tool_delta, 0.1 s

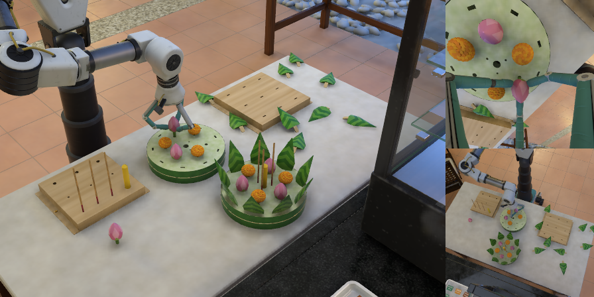R -153 998 1345, 2 98 18, -68 -12 73, 28, tips 0 -20 167, 18 11 167, -17 10 167. Base. Camera 1056, -1 62 78, 100 1 0

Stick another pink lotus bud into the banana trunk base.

R501499507500500500485t500506497i493496497m507495497
